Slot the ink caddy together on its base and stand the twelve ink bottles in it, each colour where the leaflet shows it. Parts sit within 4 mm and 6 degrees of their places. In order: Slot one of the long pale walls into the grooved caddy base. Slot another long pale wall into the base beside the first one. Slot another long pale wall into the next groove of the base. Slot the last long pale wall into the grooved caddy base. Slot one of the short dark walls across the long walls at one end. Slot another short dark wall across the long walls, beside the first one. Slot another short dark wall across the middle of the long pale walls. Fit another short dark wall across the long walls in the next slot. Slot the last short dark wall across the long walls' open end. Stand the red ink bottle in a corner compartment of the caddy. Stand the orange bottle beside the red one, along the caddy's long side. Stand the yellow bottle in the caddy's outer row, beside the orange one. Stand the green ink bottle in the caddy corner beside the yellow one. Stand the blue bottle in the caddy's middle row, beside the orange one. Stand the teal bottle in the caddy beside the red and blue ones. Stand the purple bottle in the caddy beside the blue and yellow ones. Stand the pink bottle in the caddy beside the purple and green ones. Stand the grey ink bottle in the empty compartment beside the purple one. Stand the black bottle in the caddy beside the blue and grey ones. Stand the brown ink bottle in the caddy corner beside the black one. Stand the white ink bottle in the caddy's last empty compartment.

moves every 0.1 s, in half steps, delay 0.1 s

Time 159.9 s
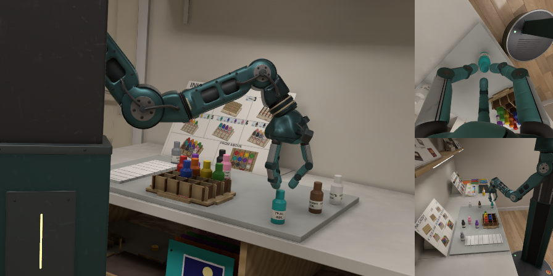C510 R549577542500600500402500520027t500478652i519511653m481511652e469539538

R500526500t500504500
R498516500t500504500i495497500m504497500
Rt500504500i495497500m504497500
Rt500502500i499499499m505497500
R500502500t500511494i484491490m515491491
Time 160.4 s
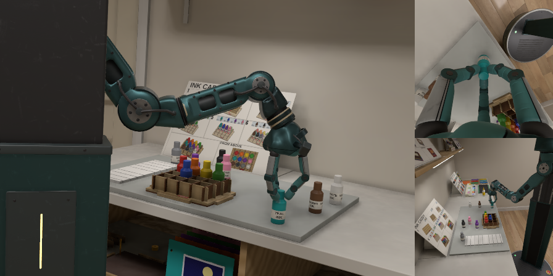C510 R548582542500600500402500520017t500483653i514508654m485509653e468540538

Rt500523486i471483477m528484478
Rt500525484i468482474m531482474
Rt500522488i472484479m527484480
hold
Rt500521488
hold
R500496500
R500482500
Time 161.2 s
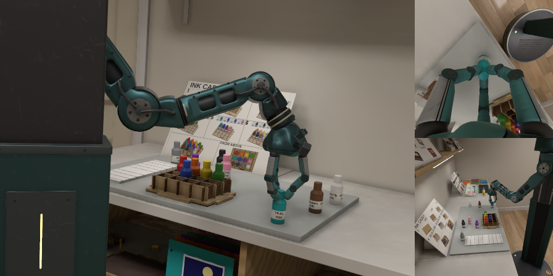C510 R548583542500600500402500520013t500485651i512507652m487507652e468540538

R500462500
R500438500
R495422503
R479418519500496500500
R457428537500492500500t500523486i471483477m528484478
